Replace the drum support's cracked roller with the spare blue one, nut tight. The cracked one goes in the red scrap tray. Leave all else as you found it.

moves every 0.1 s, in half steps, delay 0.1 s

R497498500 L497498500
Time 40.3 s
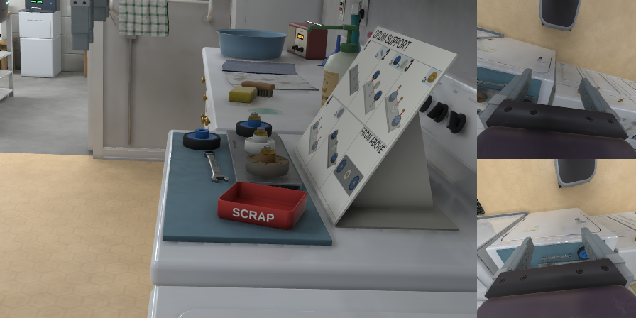C516 R435542544500600500486500599094e399425546 L430536611500600500486500599094e388425628

B504497500
B515491500
B529482500
B540475500
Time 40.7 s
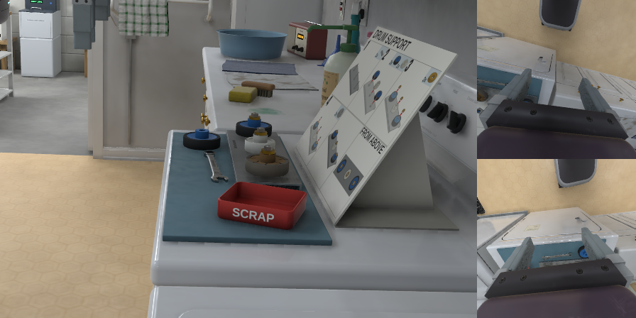C516 R437541543501600500486500599094e401425545 L432536610500600500486500599094e390425627

B545472500
R510504496 B544473500
B536478500
L489496505 B522487500
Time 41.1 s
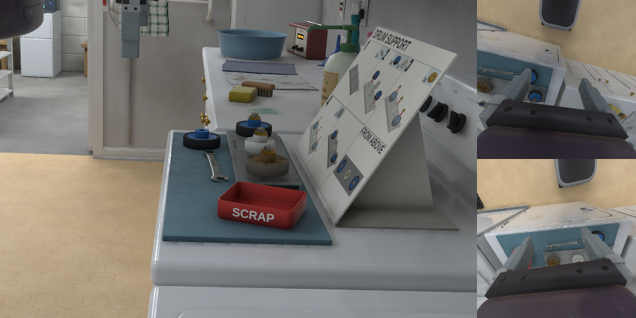C516 R459543533499600500486499599094e420425537 L455537600499600501486499599094e409425618

hold
hold
hold
hold
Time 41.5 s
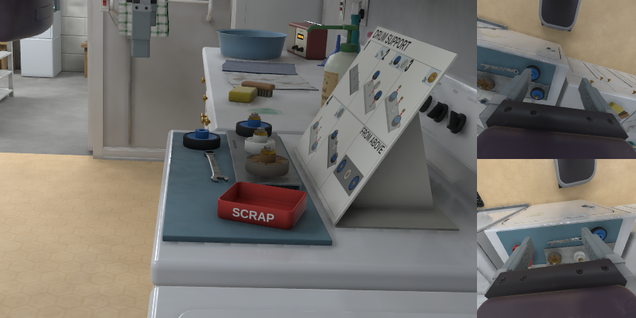C516 R461542533500600500486500599094e425424534 L456536599500600500486500599094e414425616

hold
hold
hold
hold
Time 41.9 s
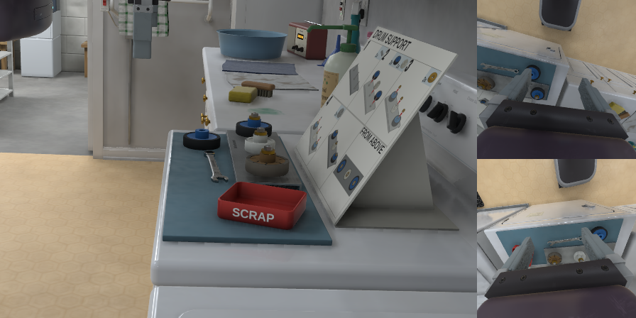C516 R462542532500600500486500599094e426425534 L457536599499600500486500599094e415425616

hold
R517498500500524500460 L493498521
R545502498500550500460 L495500544
R579508495500564500460 L495500572
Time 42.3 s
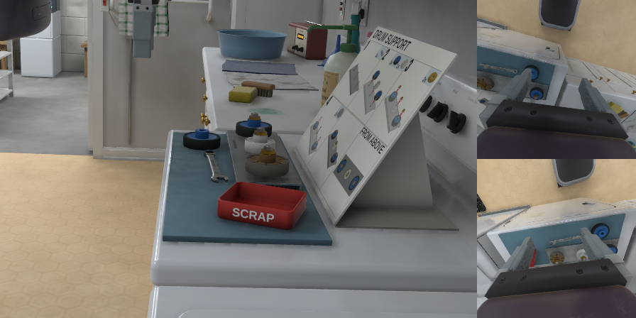C516 R464542532500600500497500600076e427425534 L456536602500600500486500599094e415425616

R602514493499570499466 L490500596
R612520492499576499500 L486500612
R610526493500580497500 L484498613
R609536492500584497500 L484498602501500499500
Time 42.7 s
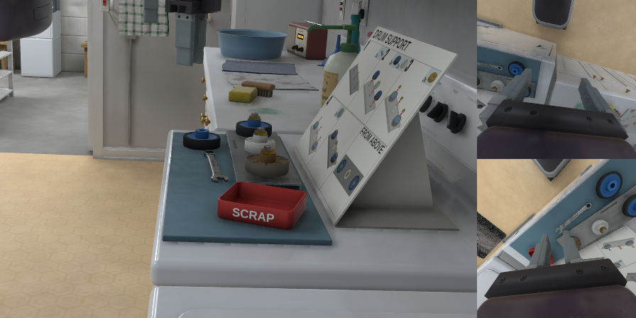C516 R485546530499600500547500588027e439433533 L455536621500600499486501599094e413423625

R606544492500586497500 L486498586
R601558492500586497500 L491498562
R589568491500584497500 L495498541
R568570492499584496500 L495498521
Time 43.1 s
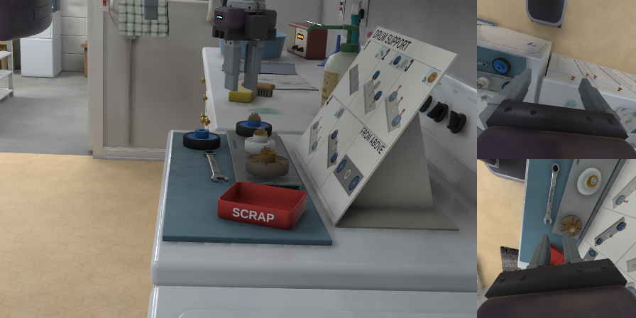C516 R507556528499600500589501545027e455448531 L453536637500600499486501599094e411422633

R545564495499582496500
R524548499500580497500 L496498501
R508534500500576497500
R500520500500568497500
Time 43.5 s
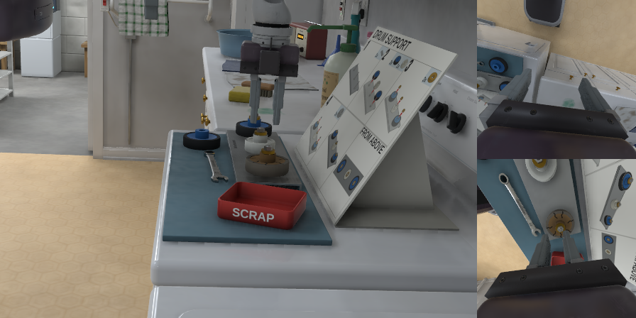C516 R516569527500600500599501488027e464463531 L453536639500600500486500599094e411422634

R499512501499558499500
R500504500499536499500
R499500501499514499500
hold
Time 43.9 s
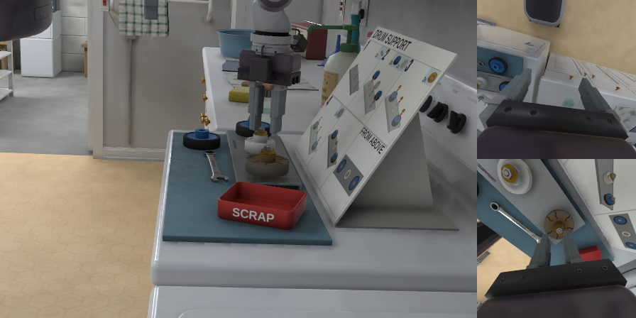C516 R516571527500600500589500455027e465466531 L453536639500600500486500599094e411422634

hold
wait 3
R497496500 L497498500
hold
R497496500 L496498501
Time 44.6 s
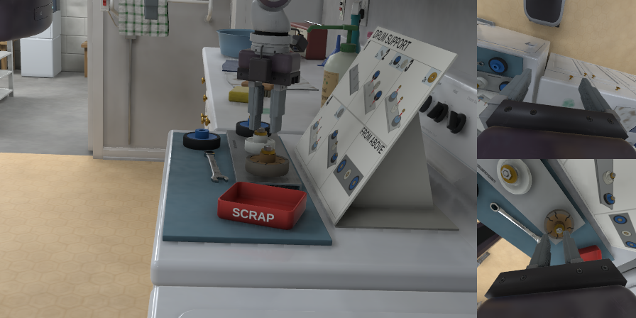C516 R516571527500600499589499455027e465465531 L453536639500600500486500599094e411422634

hold
hold
R506510500
R511522500
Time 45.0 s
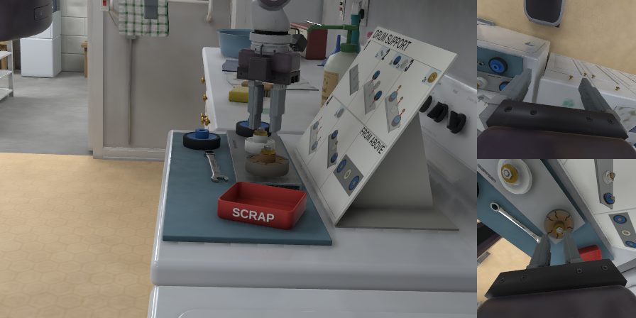C516 R516571527500600499589499455027e465465531 L453536639500600500486500599094e411422634

R508528500
R503528500
R497522500
R497516500
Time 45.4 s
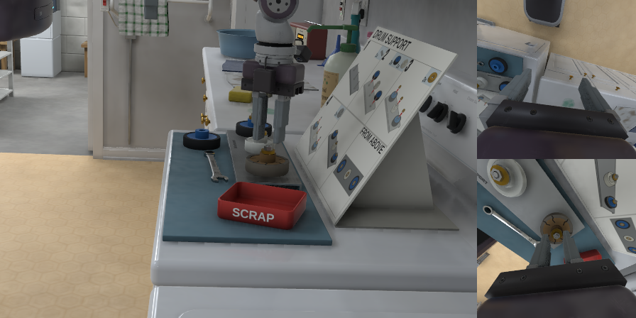C516 R518576527500600499589500455027e467471531 L453536639500600500486500599094e411422634

R497508500
R497504500
R499502501
R499500501
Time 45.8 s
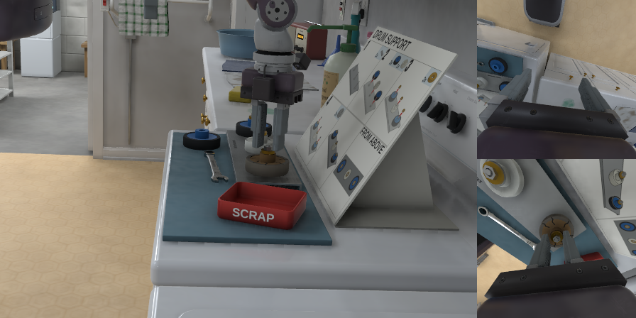C516 R518579527500600499589499455027e468473531 L453536639500600500486500599094e411422634

hold
hold
R497498500500500500473
hold
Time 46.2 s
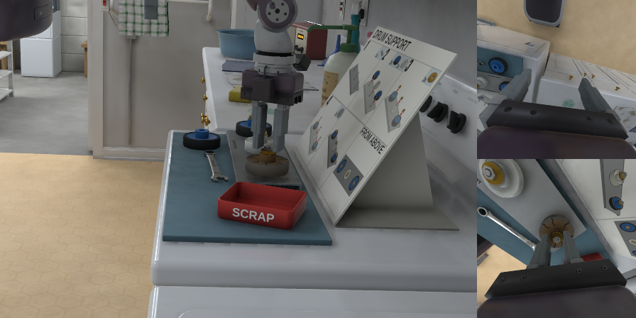C516 R518579527500600499589499455027e468473531 L453536639500600500486500599094e411422634

hold
hold
R497498500500480500500
R497498500500444500500
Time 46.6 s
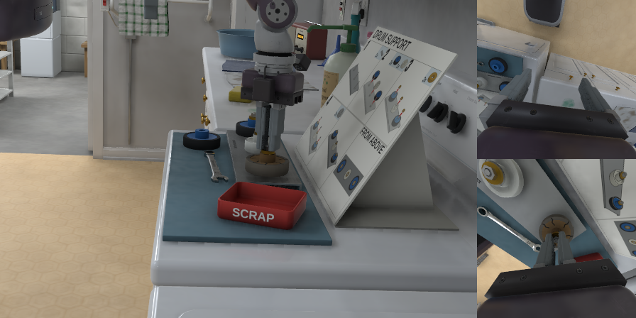C516 R518579527500600499590499456012e468473531 L453536639500600500486500599094e411422634

R497498500500412500500
R497498500500394500500
R497498500500388500500
R499498501500384500500
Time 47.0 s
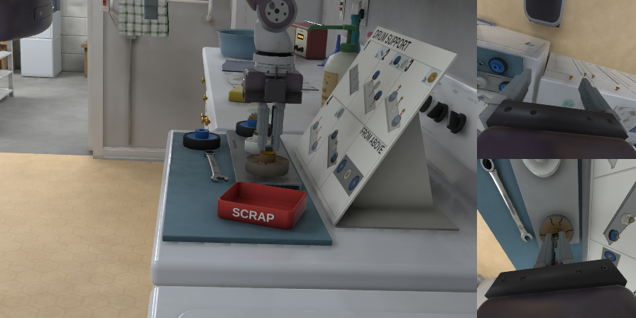C516 R518579527501600500598499518012e468473531 L453536639500600500486500599094e411422634

R499498501499384501500
R499498501499384501500
R499498501499384501500
R499498501500384500500
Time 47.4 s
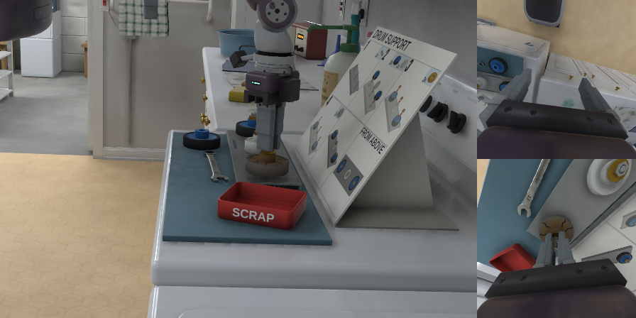C516 R518579527500600500552500585012e468473531 L453536639500600500486500599094e411422634

R499498501500384500500
R499498501500386500500
R499498501500384500500
R499498501499382499500
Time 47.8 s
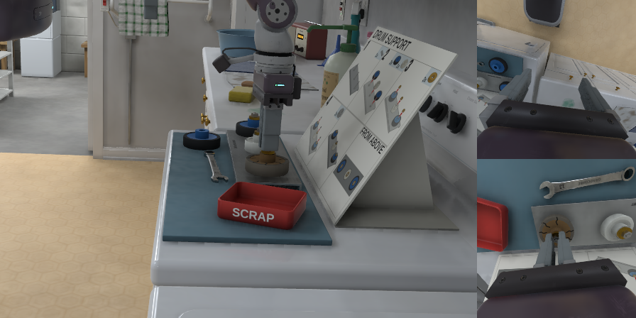C516 R518579527500600500472500596012e468473530 L453536639500600500486500599094e411422634

R499498501499384499500
R499498501497384500500
R497498503497384500500
R497498503500382500500
